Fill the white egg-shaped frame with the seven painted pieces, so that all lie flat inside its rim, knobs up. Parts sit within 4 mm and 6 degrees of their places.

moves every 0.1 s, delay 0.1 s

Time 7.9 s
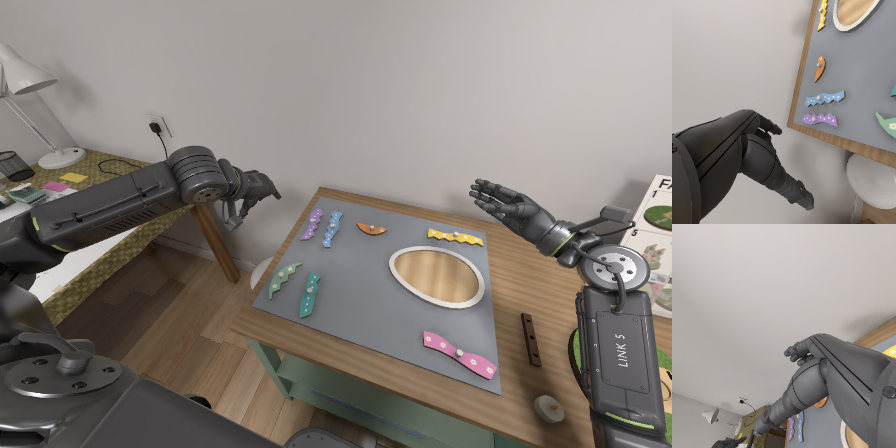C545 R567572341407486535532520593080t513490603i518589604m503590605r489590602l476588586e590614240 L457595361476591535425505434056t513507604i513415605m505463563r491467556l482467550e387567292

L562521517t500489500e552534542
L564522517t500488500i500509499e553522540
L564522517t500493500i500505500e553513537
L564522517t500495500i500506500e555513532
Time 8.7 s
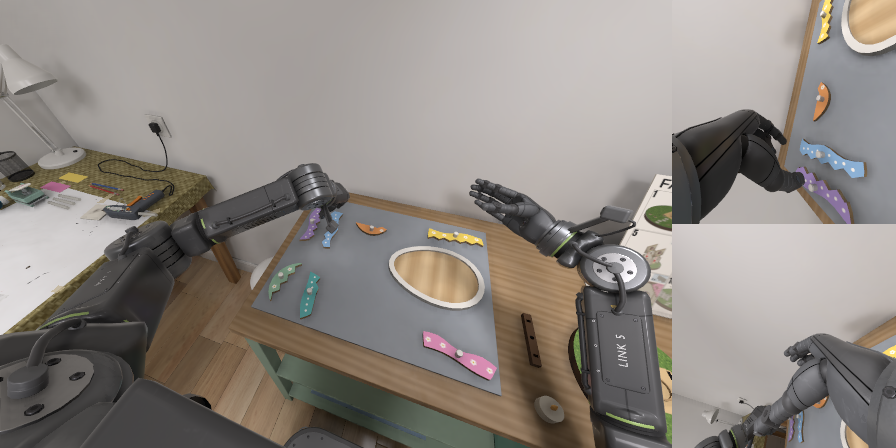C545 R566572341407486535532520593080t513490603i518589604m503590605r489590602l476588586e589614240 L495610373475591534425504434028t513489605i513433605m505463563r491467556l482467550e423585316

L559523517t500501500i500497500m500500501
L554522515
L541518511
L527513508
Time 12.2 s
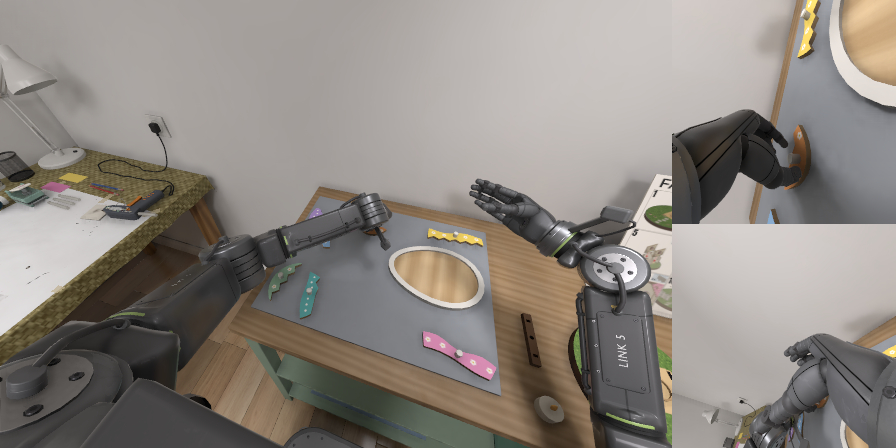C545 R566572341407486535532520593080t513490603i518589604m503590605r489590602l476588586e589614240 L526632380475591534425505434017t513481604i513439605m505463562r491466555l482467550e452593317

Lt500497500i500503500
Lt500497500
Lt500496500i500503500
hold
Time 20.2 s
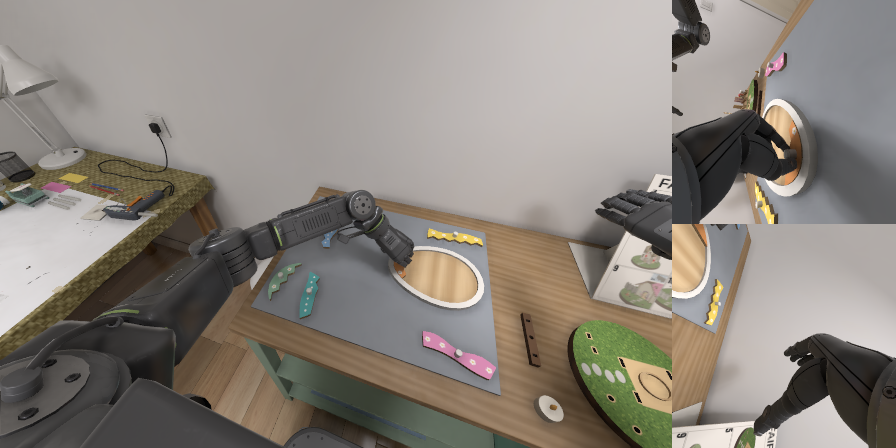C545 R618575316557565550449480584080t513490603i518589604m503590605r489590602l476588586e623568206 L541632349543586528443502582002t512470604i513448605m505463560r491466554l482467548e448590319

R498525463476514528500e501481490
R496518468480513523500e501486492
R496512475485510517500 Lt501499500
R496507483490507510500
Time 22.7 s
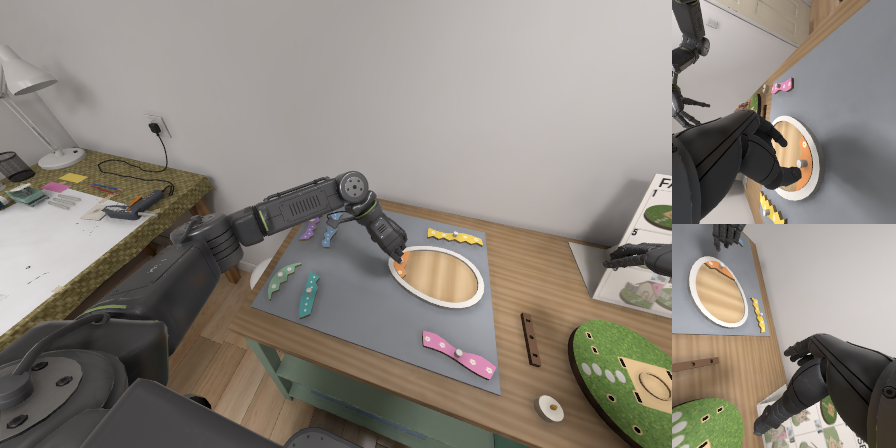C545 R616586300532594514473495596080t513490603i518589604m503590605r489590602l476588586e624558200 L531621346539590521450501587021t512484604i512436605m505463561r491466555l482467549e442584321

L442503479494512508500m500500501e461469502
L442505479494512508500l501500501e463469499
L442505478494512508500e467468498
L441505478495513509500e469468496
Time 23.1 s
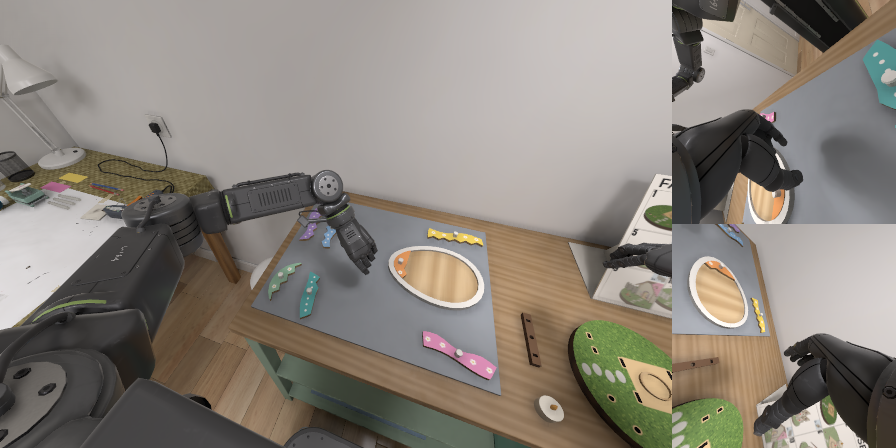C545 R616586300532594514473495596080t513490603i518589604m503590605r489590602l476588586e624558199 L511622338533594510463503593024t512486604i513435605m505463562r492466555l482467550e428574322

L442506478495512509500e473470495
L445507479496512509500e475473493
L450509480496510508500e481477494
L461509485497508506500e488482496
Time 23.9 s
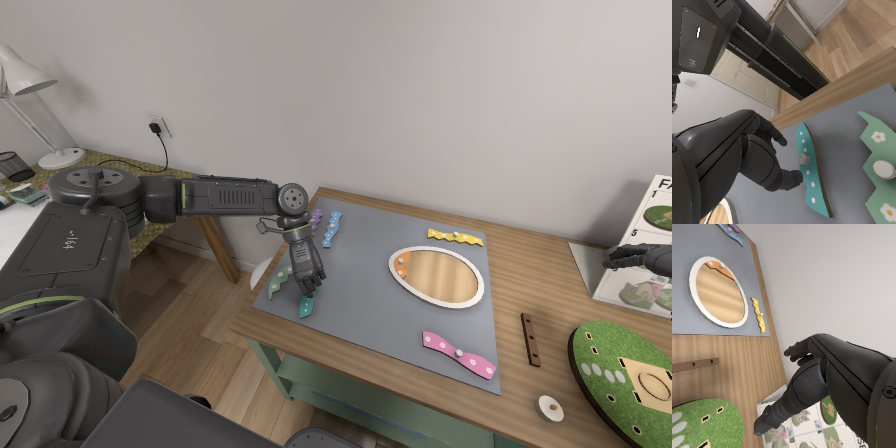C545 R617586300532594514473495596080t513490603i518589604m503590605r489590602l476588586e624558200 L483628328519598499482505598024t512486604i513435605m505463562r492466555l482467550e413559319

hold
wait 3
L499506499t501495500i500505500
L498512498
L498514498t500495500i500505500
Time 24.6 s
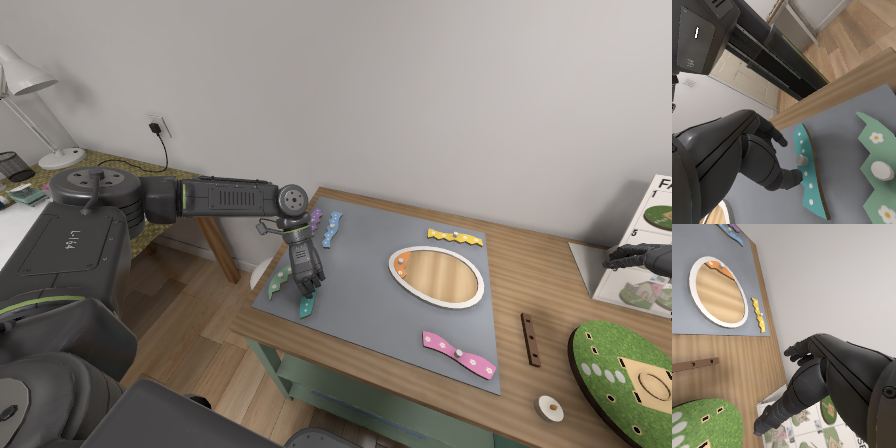C545 R617586300532594514473495596080t513490603i518589604m503590605r489590602l476588586e624558200 L483629327519598499483505598020t513484604i513438605m505463562r492466555l482467550e413559319

L499512499t500496500i500505500
L499508500t500496500i500505500
L499505499500501500500t500496500i500505500
Lt500496500i500506500
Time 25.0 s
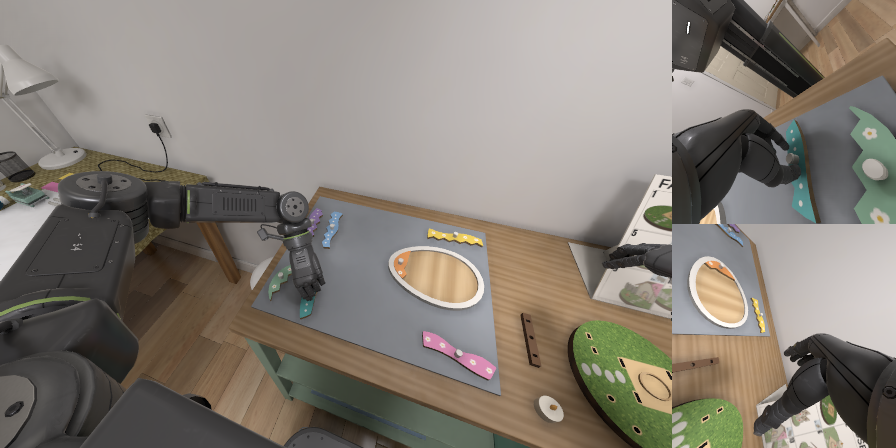C545 R617586300532594514473495596080t513490603i518589604m503590605r489590602l476588586e624558200 L482633327519598498483505598012t513479605i513444606m505463562r492466555l482467550e414562319

Lt500496500i500506500
Lt500496500i501506500
Lt500495500i501506500
Lt500495500i501506500
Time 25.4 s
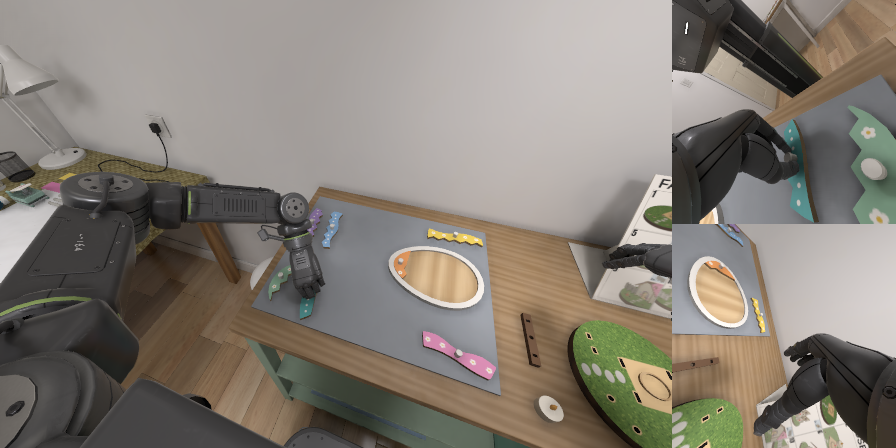C545 R617586300532594514473495596080t513490603i518589604m503590605r489590602l476588586e624558200 L482633327519598498483505598005t513474605i513451606m505463562r492466555l482467550e414562319

Lt500498499i500503499
Li500503498m500500499r500500499l500500499
Lm500500498r500500498
Ll500500498
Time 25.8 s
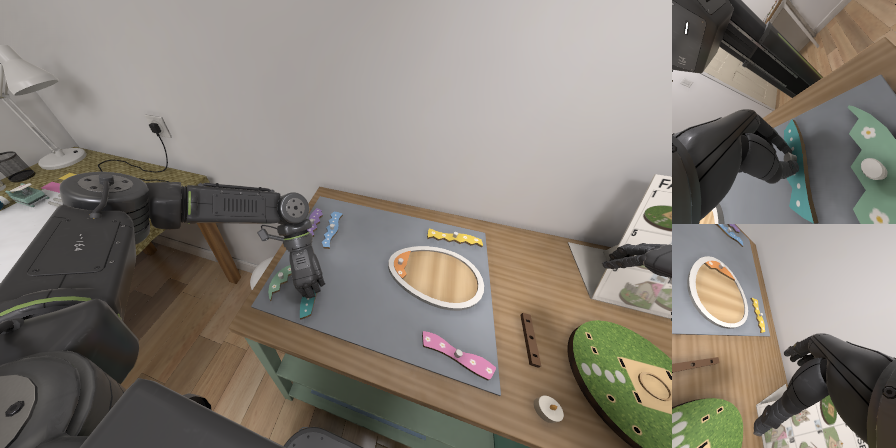C545 R617586300532594514473495596080t513490603i518589604m503590605r489590602l476588586e624558200 L482633327519598498483505598004t513474604i513452606m505463562r492466555l482467550e414562319

hold
hold
L500495500
L500490500500499500500
L500480499500495500500
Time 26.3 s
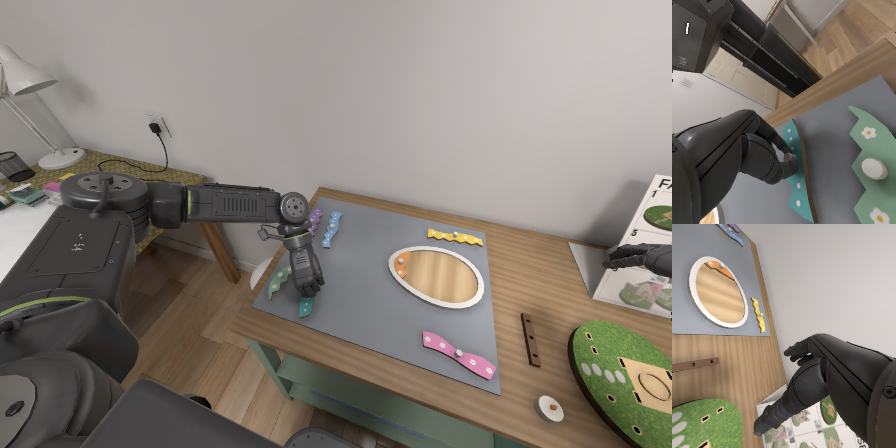C545 R617586300532594514473495596080t513490603i518589604m503590605r489590602l476588586e624558200 L482633327519598498483505598004t513474604i513452605m505463561r492466554l482467548e414562319

L500472499500490500500e489488495
L504469500500481500500e484484492
L510470501500473500500
L517476503500468500500
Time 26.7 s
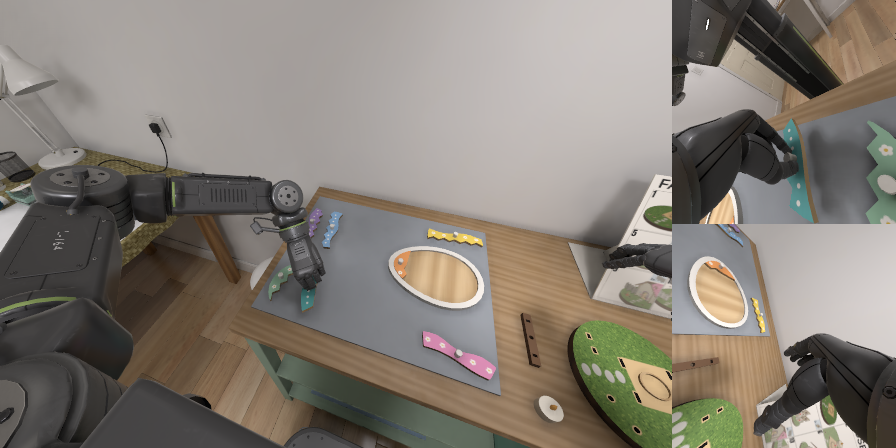C545 R617586300532594514473495596080t513490603i518589604m503590605r489590602l476588586e624558200 L483624328518598501469505595004t513474604i513452605m505463561r492466554l482467548e411558317

L523481505500466500500
L527488506500465499500
L530494507500465499500e500493501
L531498507500464499500
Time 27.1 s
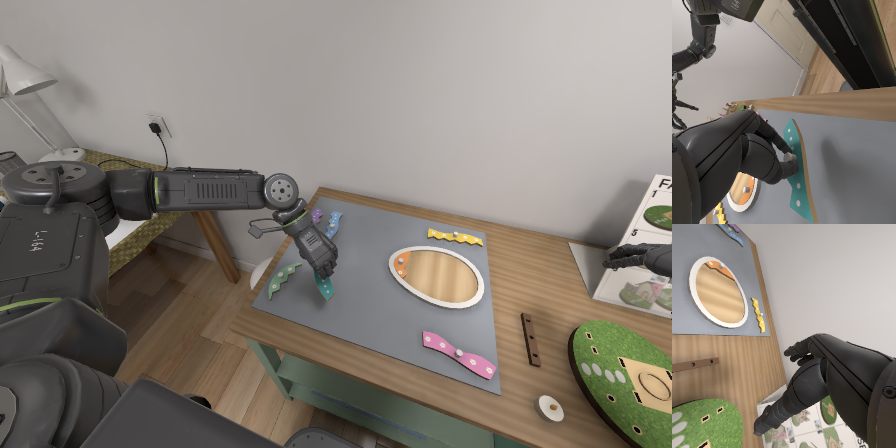C545 R617586300532594514473495596080t513490603i518589604m503590605r489590602l476588586e624558200 L491618330516598509433504574004t513474604i513452605m505463561r492466554l482467548e407555315

L531500507500464499500
L531502507500465500500
L531502507500465500500
L531502507500465500500e528476514
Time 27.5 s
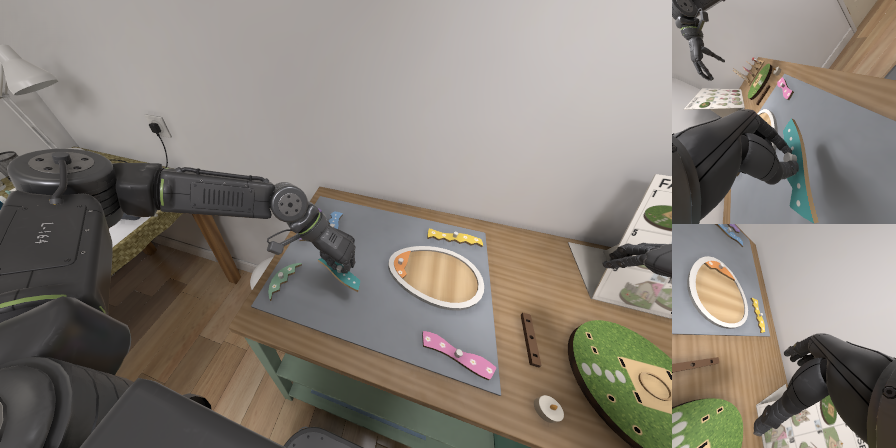C545 R617586300532594514473495596080t513490603i518589604m503590605r489590602l476588586e624558200 L502618333510599514408504540004t513474604i513452605m505463561r492466554l482467548e410552317

L531502506500465499500e530480514
L532502506500465499500
L532502506501465499500
L533502508501465499500
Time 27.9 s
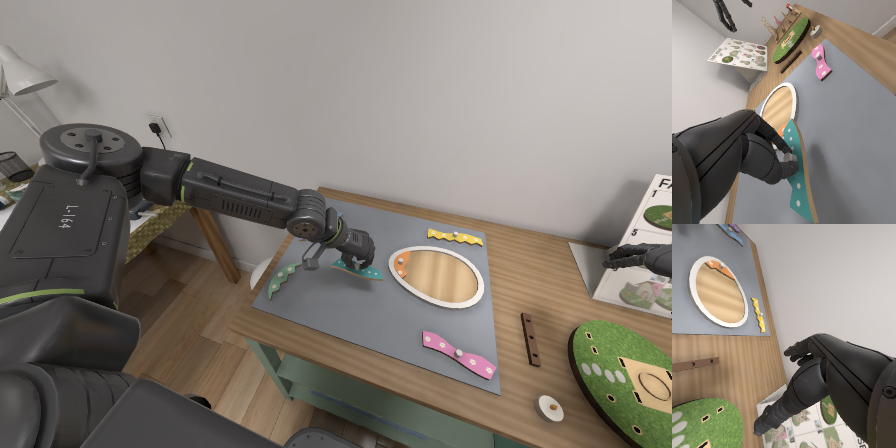C545 R616586300532594514474495596080t513490603i518589604m503590605r489590602l476588586e624558200 L511619335504599516400503504004t513474604i513452605m505463561r492466554l482467548e419546321

L532501509502464499500
L532502509501464499500
L532502509501464499500e545517511
Re500503502 L532502509501464499500
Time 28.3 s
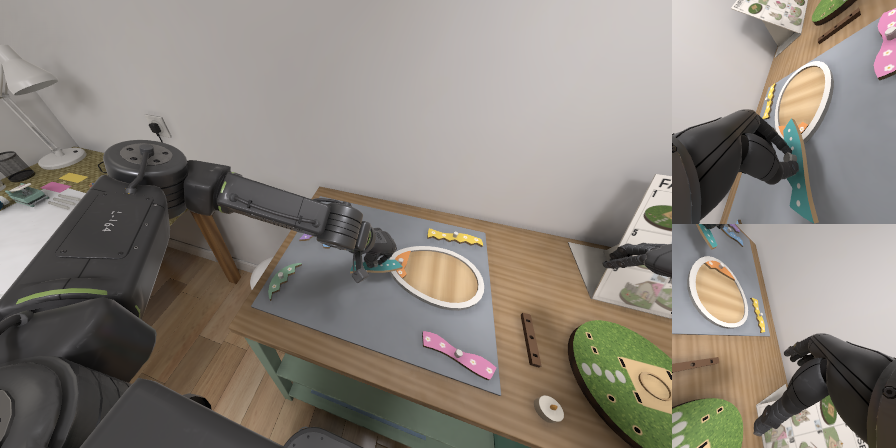C545 R616586300532594514474495596080t513490603i518589604m503590605r489590602l476588586e624558200 L524620338496599516410503457004t513474604i513452605m505463561r492466554l482467548e430554326

L532502509502464500500
L531502508501464500500
L531503508501464500500e563503499
L531504508501464500500e567488495
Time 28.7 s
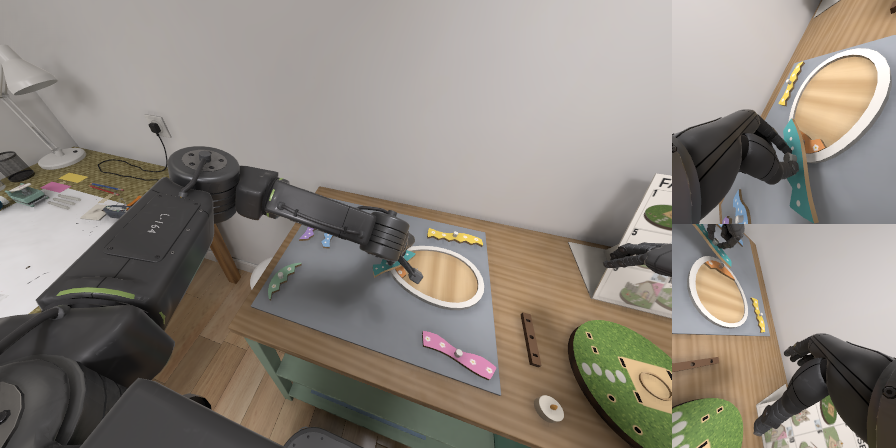C545 R616586300532594514474495596080t513490603i518589604m503590605r489590602l476588586e624558200 L535621341491599513436504423004t513474604i513452605m505463561r492466554l482467548e448557328

L531503509501465501500e570480490
Re500502501 L528504508501466501500e567482485
R499499499 L525503508501469500500e562486481
L519503506501476500500e547494483
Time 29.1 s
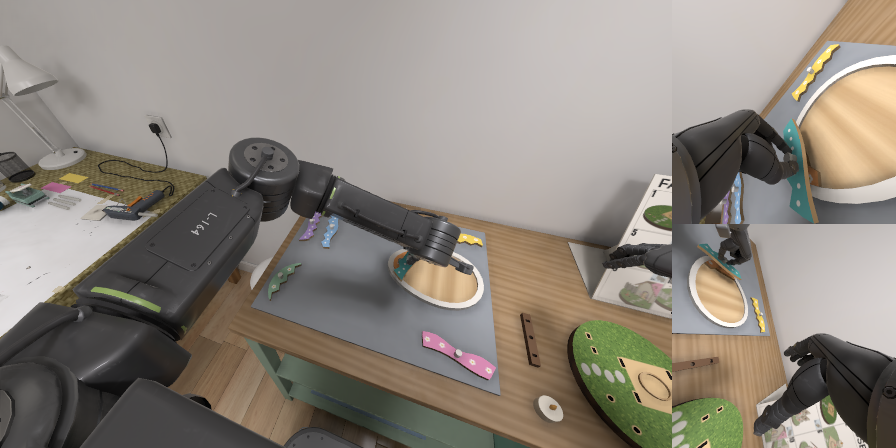C545 R616586300532594514474495596080t513490603i518589604m503590605r489590602l476588586e624558200 L545623344486599507472503404004t513474604i513452605m505463561r492466554l482467548e471553325

L513502504501483500500e532499486
L506501501501491500500e520499491
Le508501496
L500499500
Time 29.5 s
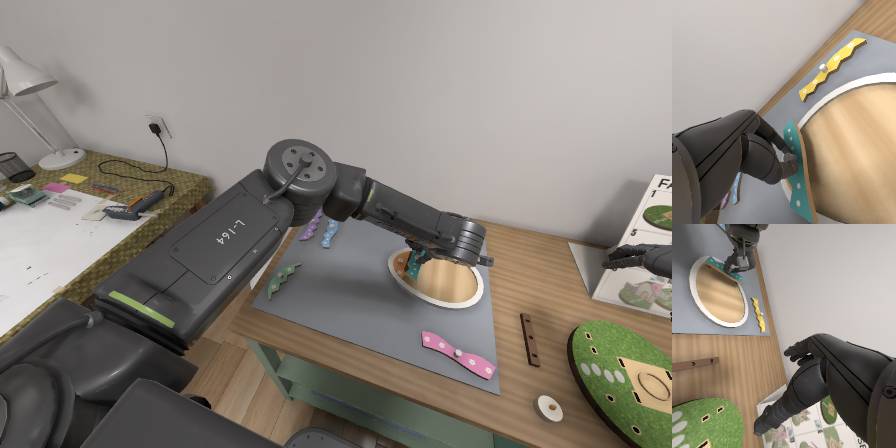C545 R616586300532594514473495596080t513490603i518589604m503590605r489590602l476588586e624558200 L550624346484599505491504400004t513474604i513452605m505463561r492466554l482467548e483552320

hold
hold
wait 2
L499508500499499501500
L499516501498499502500e503520498
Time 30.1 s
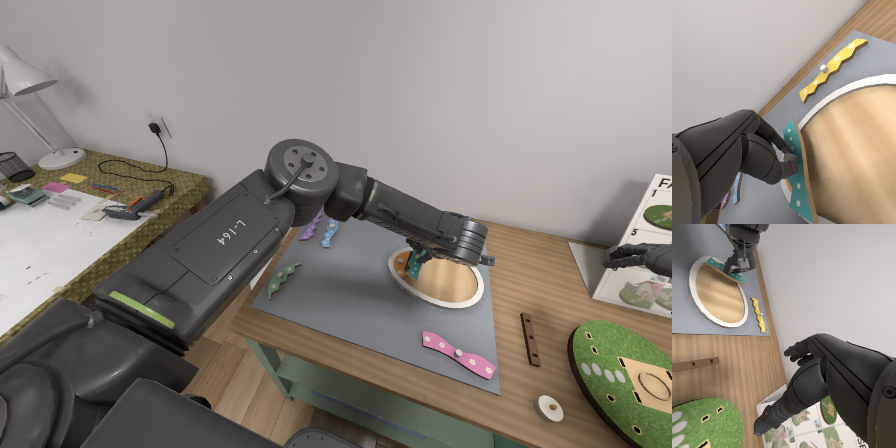C545 R616586300532594514473495596080t513490603i518589604m503590605r489590602l476588586e624558200 L550624346484599505492504400004t513474604i513452605m505463561r492466554l482467548e484551320

L499520501e503525498
L498519500e499525499
L496514500e500515499
L495509500e499508500
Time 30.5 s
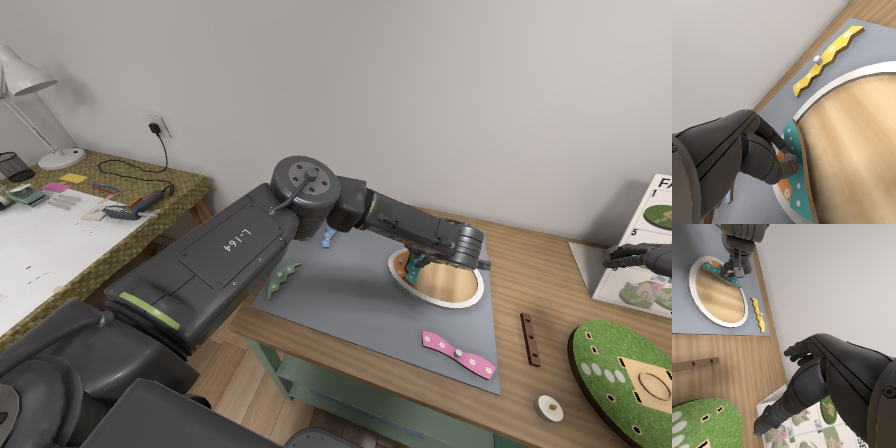C545 R616586300532594514473495596080t513490603i518589604m503590605r489590602l476588586e624558200 L550630346482598503493502400004t513474604i513452605m505463561r492466554l482467548e485558320

L495503500e500500500
L495501500e499498501
Le501496500
hold
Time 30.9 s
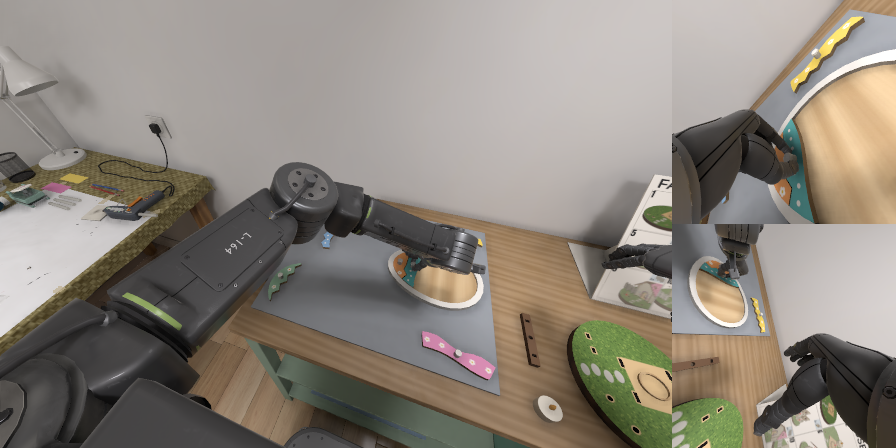C545 R616586300532594514473495596080t513490603i518589604m503590605r489590602l476588586e624558200 L549632346482598503493502400004t513474604i513452605m505463561r492466554l482467548e484560320

hold
hold
hold
hold
hold
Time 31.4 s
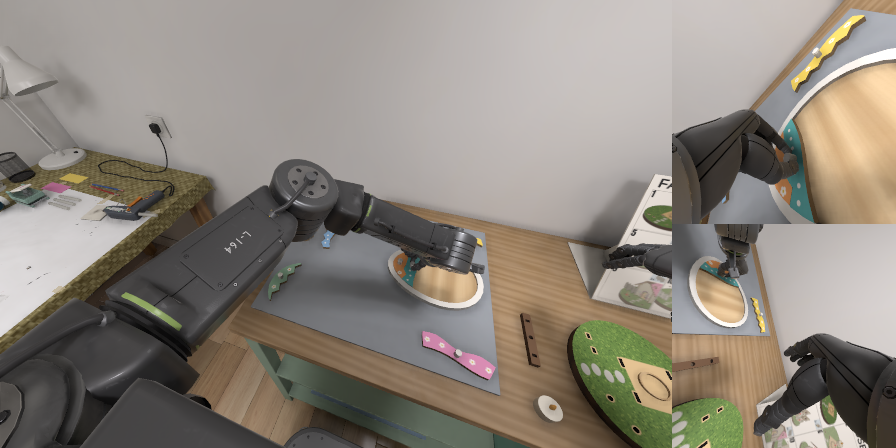C545 R616586300532594514473495596080t513490603i518589604m503590605r489590602l476588586e624558200 L549632346482598503493502400004t513474604i513452605m505463561r492466554l482467548e484559320

Rm500499500
Ri498500500m500487500r500493501l500499501
Ri497500500m500460488r500468497l501483506
Ri496500500m501454471r501447475l505456499
Ri497500500m502466461r502456458l506448476
Rm502486470r501479463l504467460
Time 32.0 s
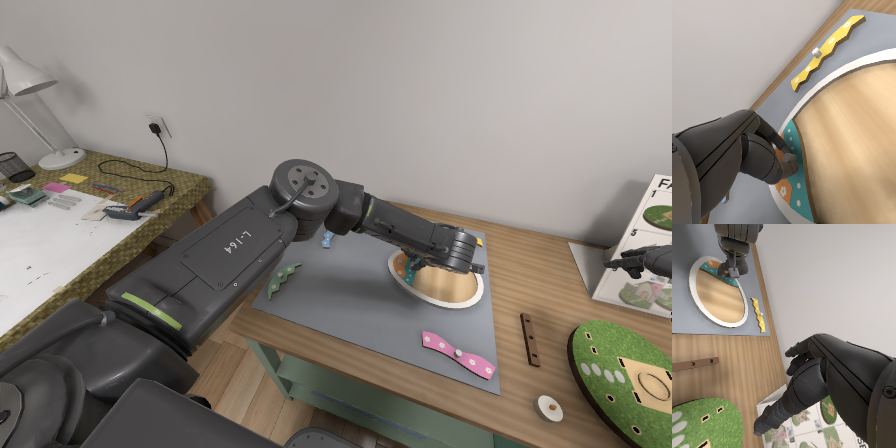C545 R616586300532594514473495596067t513490603i515589604m504551592r490554597l478566592e624558200 L549632346482598503493502400004t513474604i513452605m505463561r492466554l482467548e484559320

Rr501496481l501490469
Rl500501485
hold
R494502498500496500500t500505501i500495501r500501496 Lt500499500i500501500
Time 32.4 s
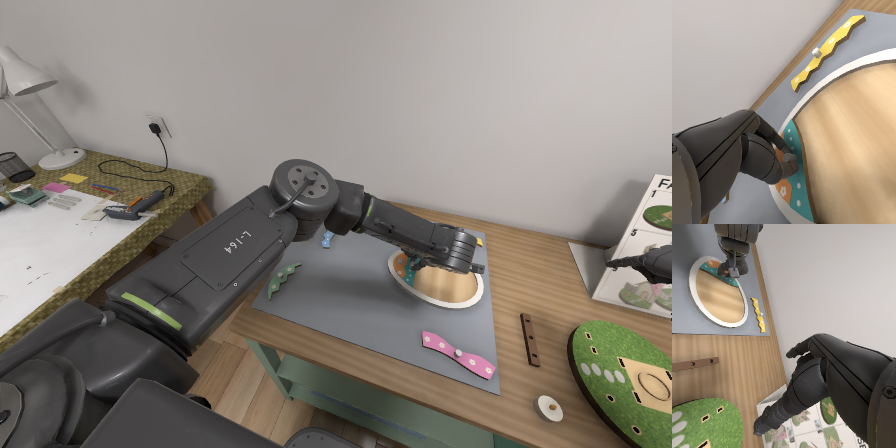C545 R616586300532594514473495596060t513489603i513589604m506537563r492533560l482533552e624558200 L549632346482598503493502400004t513474604i513452605m505463561r492466554l482467548e484559320

R486508497500489500500t500511501i500490501 Lt500499500i500501500
R476516495500481500500t500513501i500488501 Lt500501500i500499500
R467524494500473500500t500512500i500487500r500500499 L499500500500500499500t500502500i500498500
R462528493500467500500t500512500i500487500 L499494500t500503500i500497500
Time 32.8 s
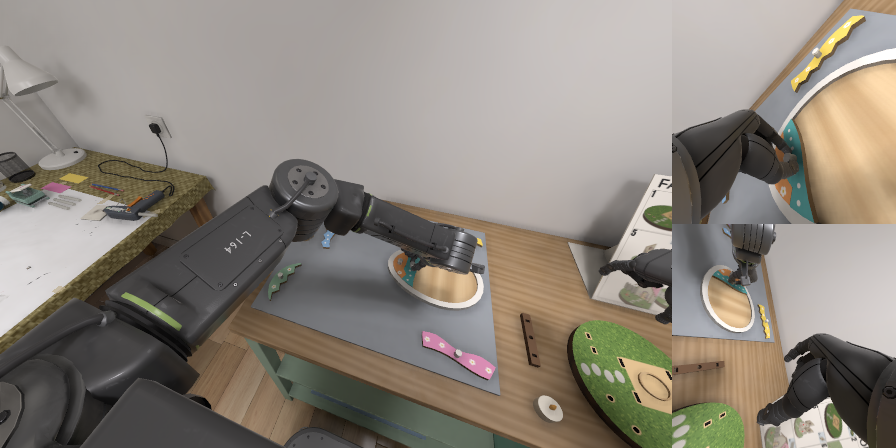C545 R612589299530594517463495593045t513500605i513579605m506537563r492534556l482533551e623557198 L549632346482598503493502400004t513474604i513451606m505463561r492466554l482467548e484559320

R459530493500465500500t500502500i500498500 L498484500t500504500i499497500e500485501
R459530493501464500500t500512499i500489499m500500499r500500499l500500499 L491472501500501497500t500509500i499489500m500500501r500500501l500500501
R459531493501464500500t500501500i500497500m499500500r500500499 L478461502499503494500t500511500i499486500e474453510
R458530493501464500500t500503500i500497500r500499500 L462460504499505491500t500507500i500489500m500500501r500500501l500500501e453450514
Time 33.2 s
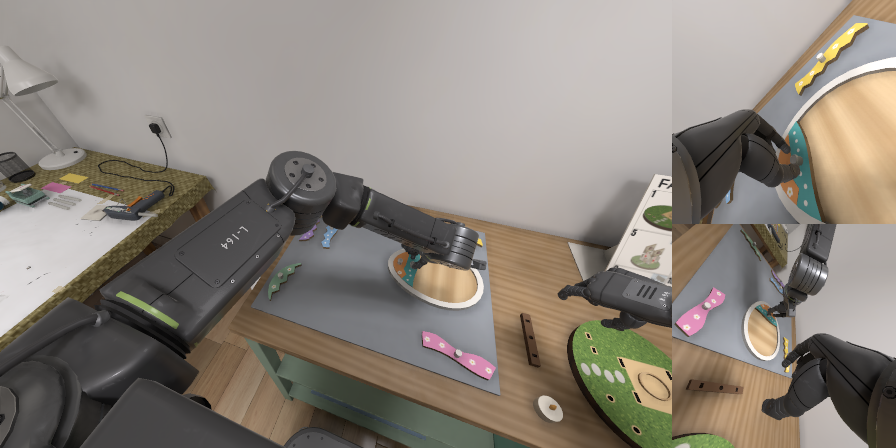C545 R599599297522594527429496571030t513509605i513568605m506537562r492534555l482533550e623558198 L548628347484599503492502400012t513479604i513446605m505463561r492466554l482467548e483555321

R458530494500464500500t500508499i500491499m500500499r500500499 L447465506499506490500m500500501r500500501l500500501
R458530494500464500500t501521496i502479495m500500497r500500498l501500498 L439473507498507490500i500498500
R459530494500463500500t500502500i500499500m501500500r500500501l501500500 L435479508498507490500
R459530494501463500500t500493501i499510502m500500502r500500501l500500501 L434481507498507490500
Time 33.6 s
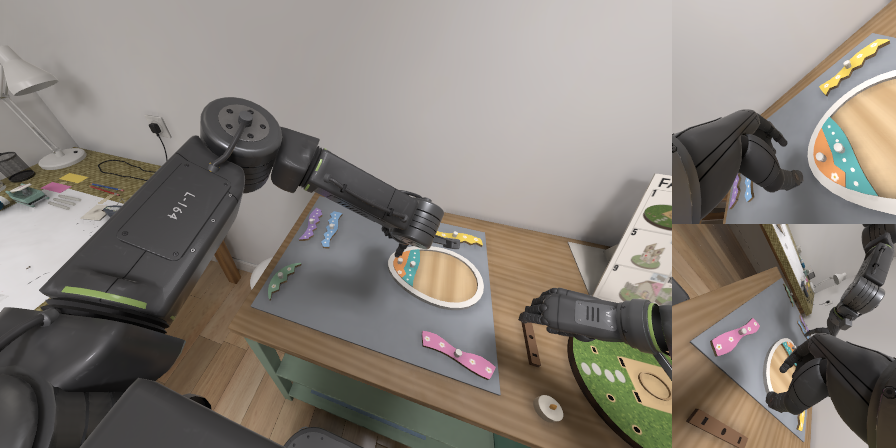C545 R586608296510594534408495539018t513517604i513559605m505537562r492534555l482533549e623569204 L536617349494600504487503401024t512486604i513436606m505463562r492466555l482467549e462539326

R459530494501464500500m500500502 L434482507498507490500
R460529494500465500500 L434482507498507490500
R461527494500467500500i500502500e489526534 L434483507498506490500
R467522495500472500500e492515531 L434483508498506490500
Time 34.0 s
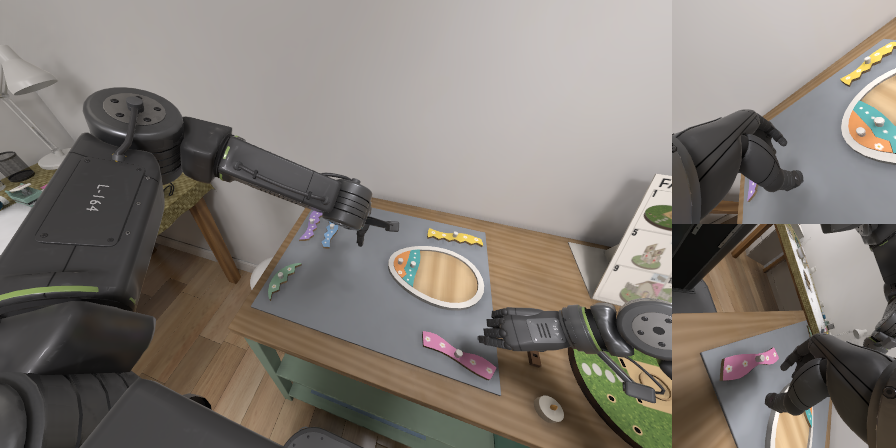C545 R570621294492593535401495491023t513515604i513564606m505536562r492534555l482533550e620583213 L512609352508600501477503403025t512486604i513435606m505463562r492466555l482467550e432537324

R475516496500479499500e495507525 L435483507497506489500
R485509497500487499500e497503517 L436483508497507489500e427518453
L436482507497507490500e434522449
R498501499500498500500 L435482508497506490500
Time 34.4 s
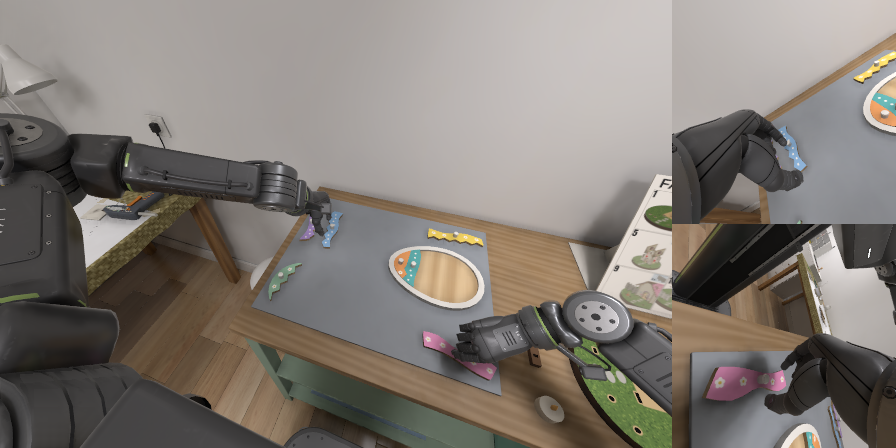C545 R561627292483593532407495464024t513514604i513565606m505536562r492534555l482533550e618587222 L490603355521598497470503405025t512486604i513435606m505463562r492466555l482467550e404541311

L436482508497506490500
L438484508497506490500
L441485508498506491500
L450487507498506492500
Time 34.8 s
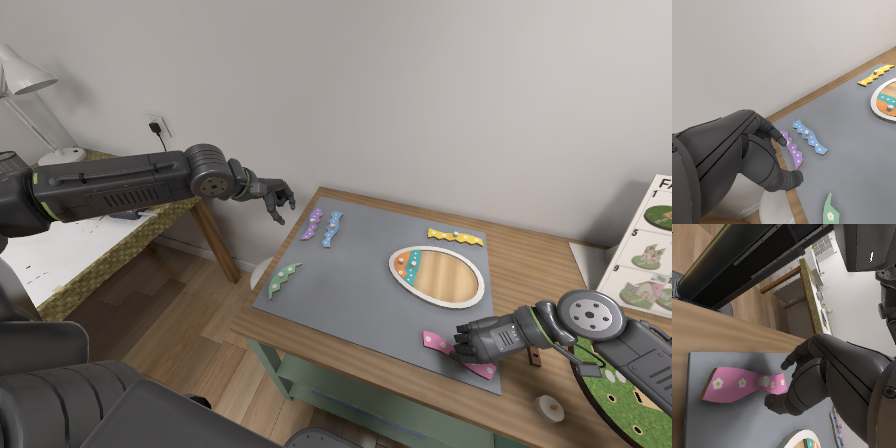C545 R560628292482593531408495462024t513514604i513565606m505536562r492534555l482533550e618587223 L470598357531595492465504407025t512486604i513435606m505463562r492466555l482467550e386549293

L463490504498505495500
L478493502499503497500
L490496500
hold
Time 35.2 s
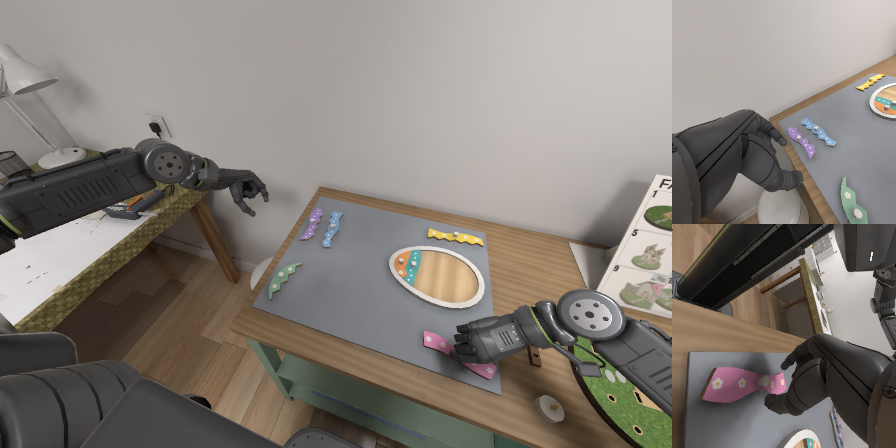C545 R560627293482593531408495462024t513514604i513565606m505536562r492534555l482533550e618587223 L454594360539591487459505409025t512486604i513435606m505463562r492466555l482467550e381553285

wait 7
R501500499 L501499499
hold
hold
hold
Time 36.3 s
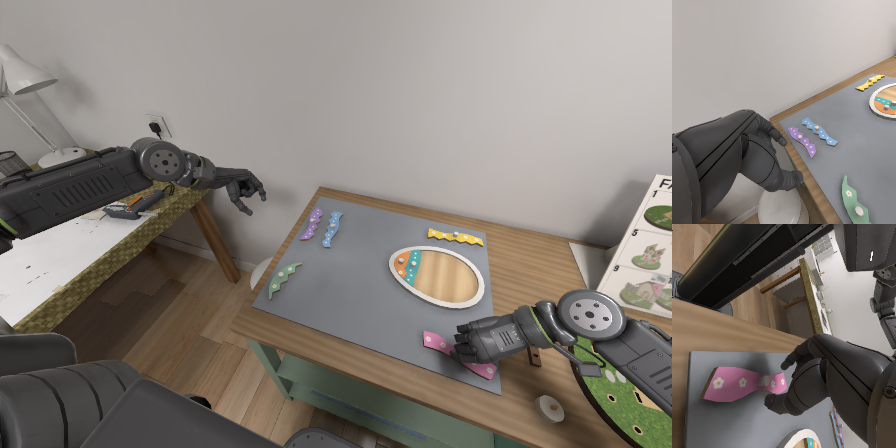C545 R561628293482593531408495462024t513514604i513565606m505536562r492534555l482533550e618587223 L453593360539591487459505409025t512486604i513435606m505463562r492466555l482467550e381553284

R499507498t500503500i500497500e501498499
R499513497500501500500t500505500i500495500e502496499
R499515497t500505500i500495500
R500512498t500504500i500494500
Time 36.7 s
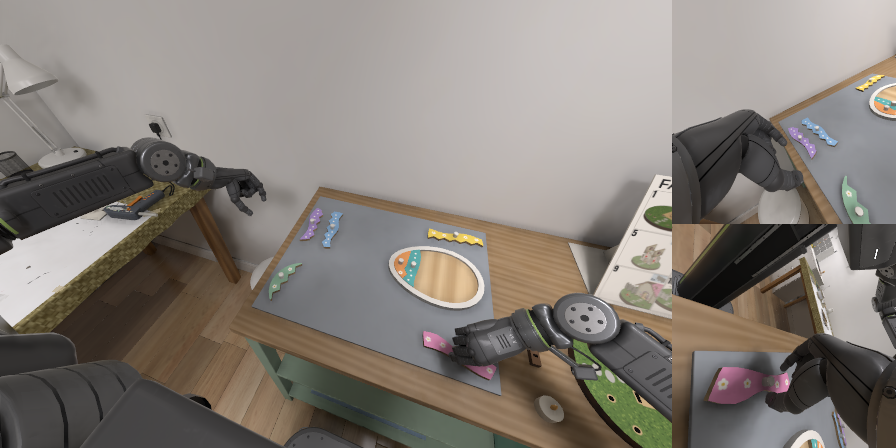C545 R560631292483593531407495463019t513517604i513561606m505536562r492534555l482533550e618587223 L453593360539591487459505409025t512486604i513435606m505463562r492466555l482467550e381553284

R500508498t500504500i500494500
R500505499t500504500i500494500
Rt500504500i500494500
Rt499504500i500494500
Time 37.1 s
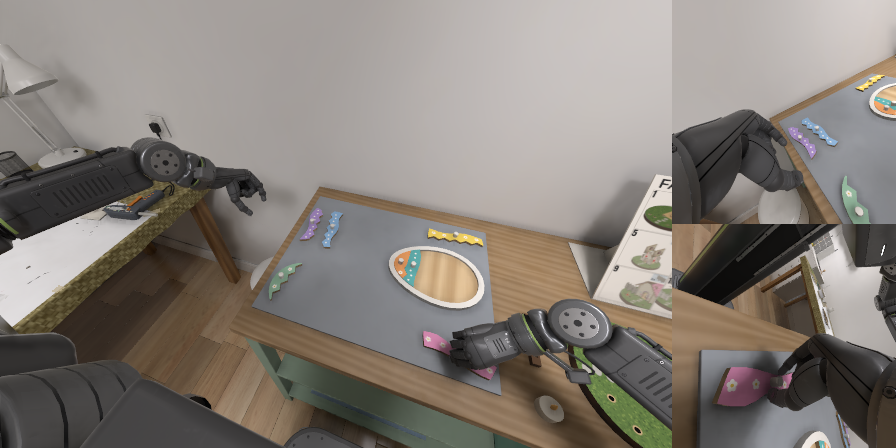C545 R560633292483593531407495463012t513521604i513555606m505536562r492534555l482533550e618587222 L453593360539591487459505409025t512486604i513435606m505463562r492466555l482467550e381553284

Rt499504500i500494500
Rt500504500i501494500
Rt500504500i501493500
Rt500505500i500498499
